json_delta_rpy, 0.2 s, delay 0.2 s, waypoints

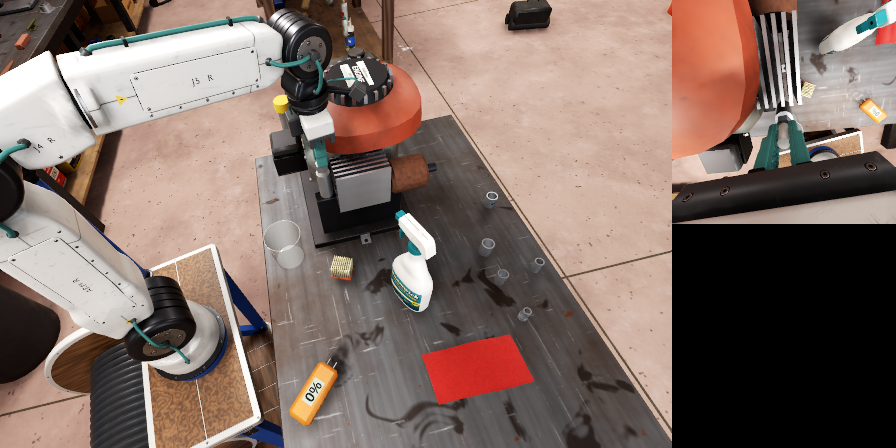R 667 47 321, 0 0 -100, -9 -100 0, 14. Camera 535 -453 795, 16 57 -81, 91 -40 -11

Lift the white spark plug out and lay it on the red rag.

{"arm": {"position": {"x": -0.3, "y": 0.0, "z": 0.4}, "rotation": {"roll": 0.0, "pitch": 0.0, "yaw": -0.2}, "grip": 0.10}}
